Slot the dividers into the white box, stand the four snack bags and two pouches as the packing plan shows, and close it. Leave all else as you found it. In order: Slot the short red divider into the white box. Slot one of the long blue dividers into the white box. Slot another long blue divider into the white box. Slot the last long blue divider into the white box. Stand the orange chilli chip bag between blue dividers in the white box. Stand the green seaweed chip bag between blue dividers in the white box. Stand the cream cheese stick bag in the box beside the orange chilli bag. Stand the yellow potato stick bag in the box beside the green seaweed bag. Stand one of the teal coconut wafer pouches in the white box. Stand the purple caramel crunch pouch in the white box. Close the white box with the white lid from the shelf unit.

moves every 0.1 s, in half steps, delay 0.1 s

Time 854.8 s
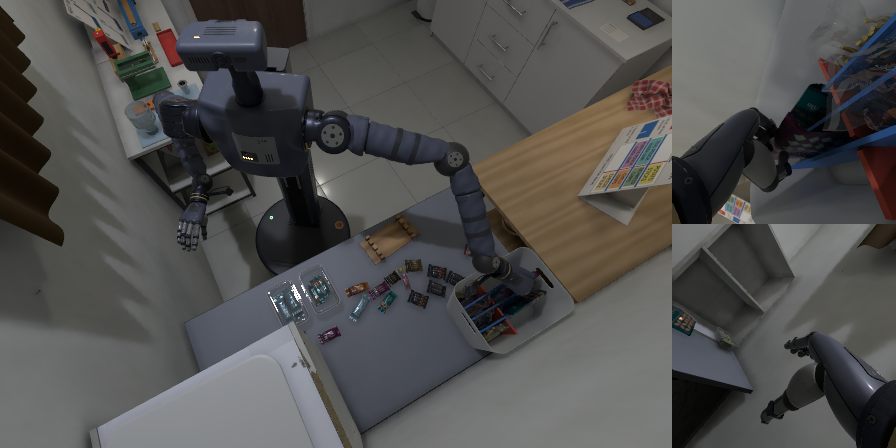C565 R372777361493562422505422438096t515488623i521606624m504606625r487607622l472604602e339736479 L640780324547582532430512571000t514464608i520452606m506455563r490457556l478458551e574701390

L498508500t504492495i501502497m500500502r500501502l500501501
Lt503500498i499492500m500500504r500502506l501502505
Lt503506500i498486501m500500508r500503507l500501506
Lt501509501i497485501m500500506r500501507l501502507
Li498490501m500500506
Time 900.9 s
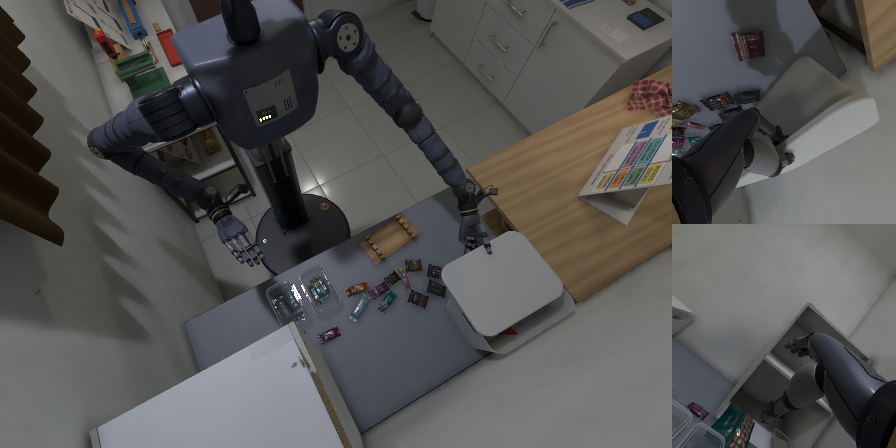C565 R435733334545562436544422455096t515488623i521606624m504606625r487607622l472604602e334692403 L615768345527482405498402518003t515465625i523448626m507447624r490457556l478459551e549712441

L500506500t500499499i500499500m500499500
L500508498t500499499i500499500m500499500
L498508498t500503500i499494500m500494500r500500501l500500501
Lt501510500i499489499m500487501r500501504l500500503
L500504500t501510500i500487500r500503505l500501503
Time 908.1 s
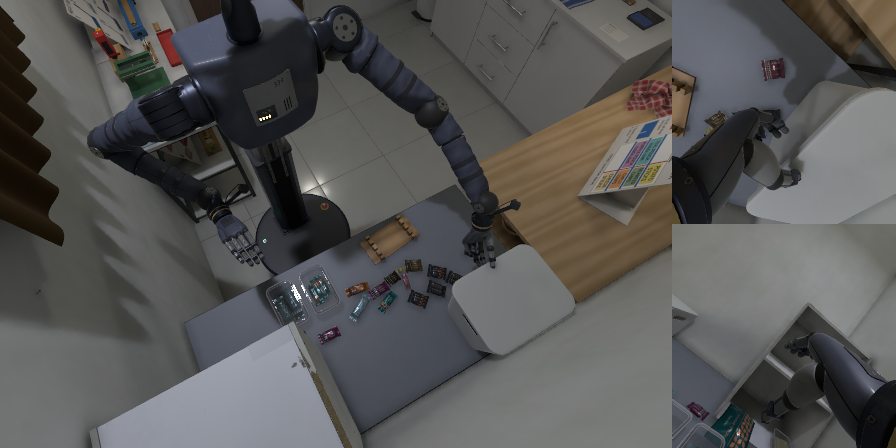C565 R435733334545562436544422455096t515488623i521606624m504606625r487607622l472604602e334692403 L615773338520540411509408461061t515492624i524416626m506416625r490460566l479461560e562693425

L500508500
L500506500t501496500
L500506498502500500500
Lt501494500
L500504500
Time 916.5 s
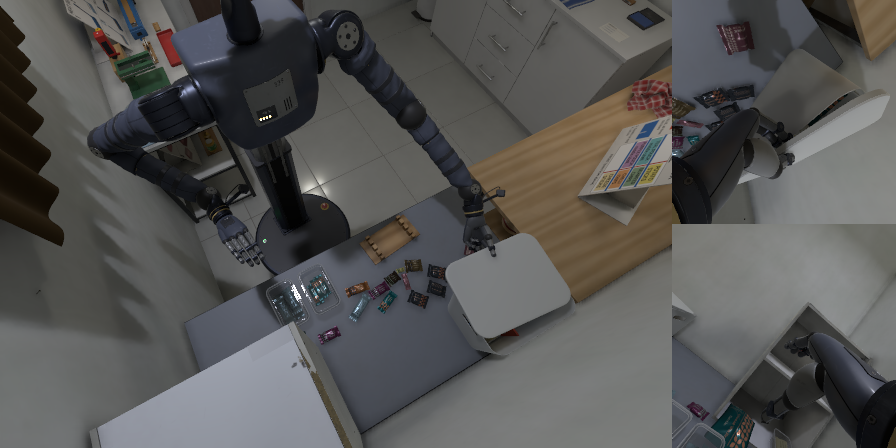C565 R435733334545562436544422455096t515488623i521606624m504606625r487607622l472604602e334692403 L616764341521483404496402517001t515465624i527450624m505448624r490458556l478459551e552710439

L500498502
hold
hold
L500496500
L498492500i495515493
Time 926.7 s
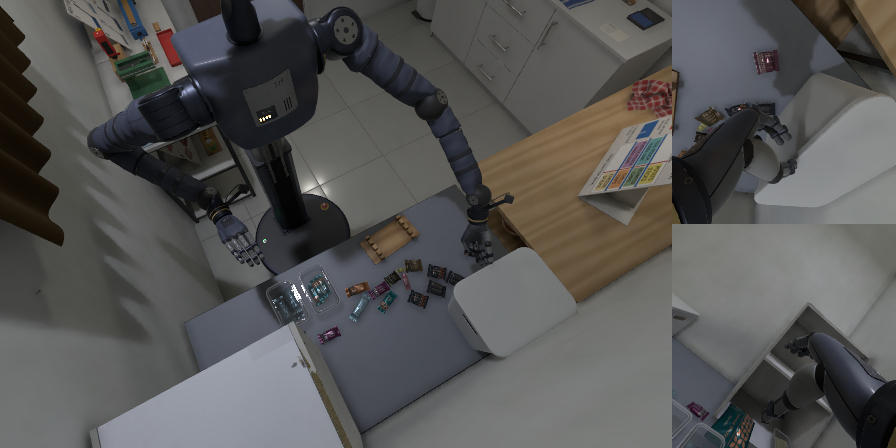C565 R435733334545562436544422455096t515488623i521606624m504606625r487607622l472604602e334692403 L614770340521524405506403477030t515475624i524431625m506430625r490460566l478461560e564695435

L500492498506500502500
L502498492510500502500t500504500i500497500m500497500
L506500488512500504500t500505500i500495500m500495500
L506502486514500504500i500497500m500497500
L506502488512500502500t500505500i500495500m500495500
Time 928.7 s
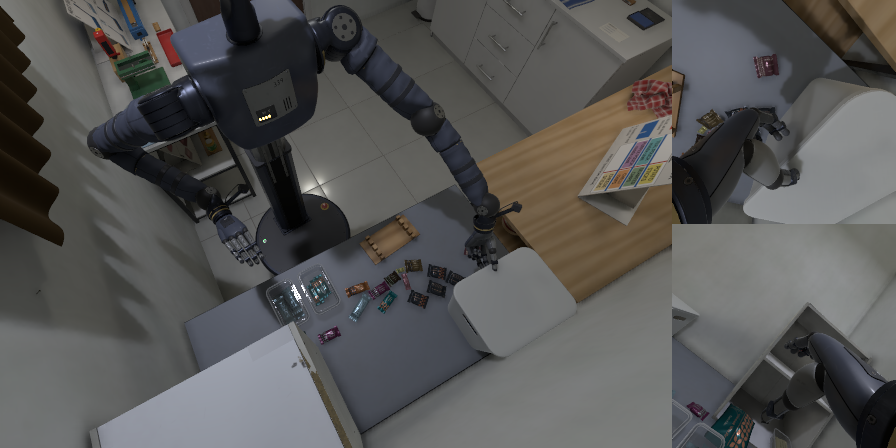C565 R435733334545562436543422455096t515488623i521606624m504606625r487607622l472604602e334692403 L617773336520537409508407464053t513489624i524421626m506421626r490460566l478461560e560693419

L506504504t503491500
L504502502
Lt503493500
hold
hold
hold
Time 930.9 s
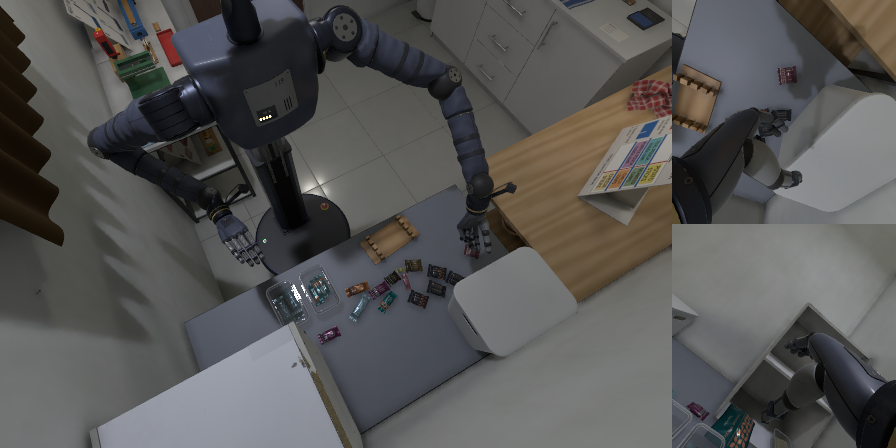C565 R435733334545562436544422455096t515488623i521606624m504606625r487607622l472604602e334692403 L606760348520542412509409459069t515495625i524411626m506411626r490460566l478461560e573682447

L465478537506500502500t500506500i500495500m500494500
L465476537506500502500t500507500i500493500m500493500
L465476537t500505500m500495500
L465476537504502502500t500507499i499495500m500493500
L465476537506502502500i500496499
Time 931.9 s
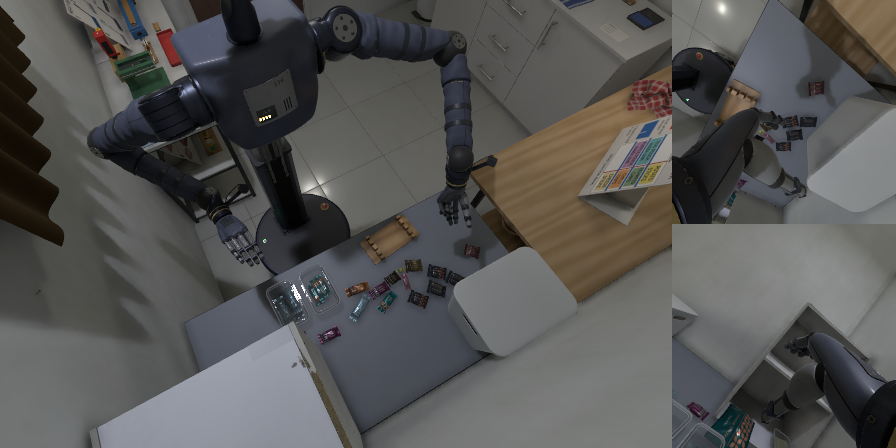C565 R435733334545562436544422455096t515488623i521606624m504606625r487607622l472604602e334692403 L591750364519549415511413452096t515510623i524396625m507396625r490460566l478461560e575673464

hold
hold
hold
hold
hold
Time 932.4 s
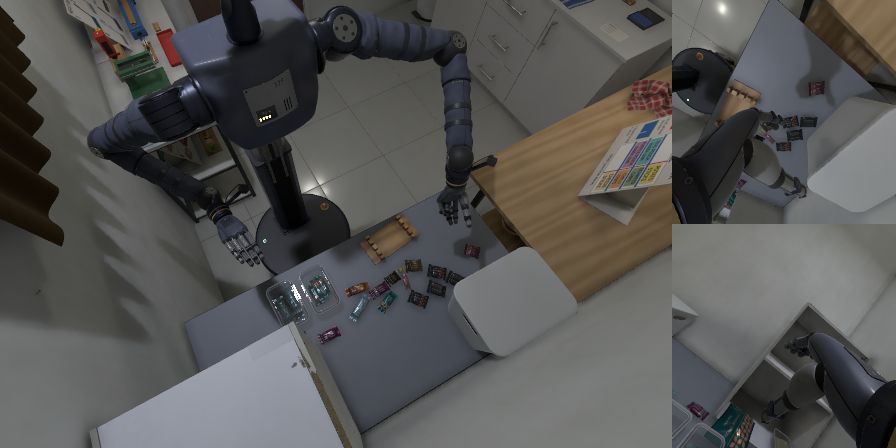C565 R435733334545562436544422455096t515488623i521606624m504606625r487607622l472604602e334692403 L591750364519549415511413452096t515510623i524396625m507396625r490460566l478461560e575673463

hold
hold
hold
hold
hold
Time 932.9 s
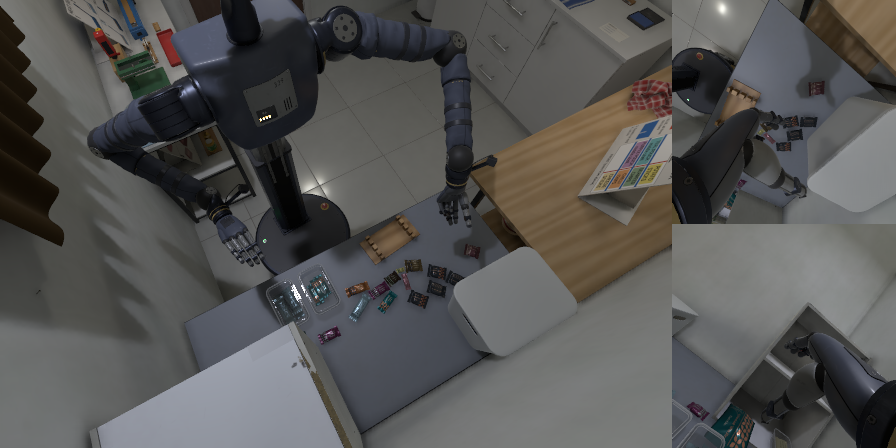C565 R435733334545562436544422455096t515488623i521606624m504606625r487607622l472604602e334692403 L591750364519549415511413452096t515510623i524396625m507396625r490460566l478461560e575673463

done
